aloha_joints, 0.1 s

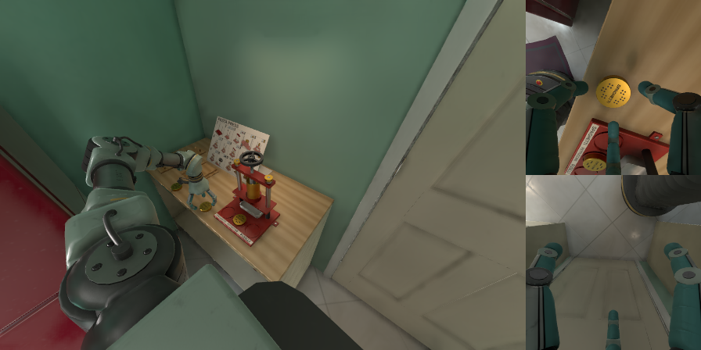R joints 81 59 -67 123 -135 134 126, 399 -287 283, 0 0 -100, 37 93 0, 142, tips 0 -82 147, 71 41 147, -71 41 147. L joints 80 87 -118 76 -97 63 30, 303 663 45, 0 0 -100, 49 87 0, 77, tips 0 46 146, 40 -23 146, -40 -23 146. Torso joints 400. Base. Head 44 39. Camera 86 60 685, 56 53 -64, 69 -72 0
[1.403, 1.511, -2.053, 1.330, -1.701, 1.094, 0.526, 0.54, 0.000, 0.046, 0.146, 0.040, -0.023, 0.146, -0.040, -0.023, 0.146, 1.421, 1.028, -1.171, 2.148, -2.350, 2.332, 2.205, 1.00, 0.000, -0.082, 0.147, 0.071, 0.041, 0.147, -0.071, 0.041, 0.147, 0.400, 0.000, 0.000, 0.000, 0.761, 0.687]

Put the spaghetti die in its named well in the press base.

[1.368, 1.486, -2.066, 1.306, -1.657, 1.041, 0.532, 0.48, 0.000, 0.041, 0.146, 0.034, -0.019, 0.146, -0.033, -0.019, 0.146, 1.421, 1.027, -1.171, 2.147, -2.350, 2.332, 2.205, 1.00, 0.000, -0.082, 0.147, 0.071, 0.041, 0.147, -0.071, 0.041, 0.147, 0.400, 0.000, 0.000, 0.000, 0.760, 0.687]
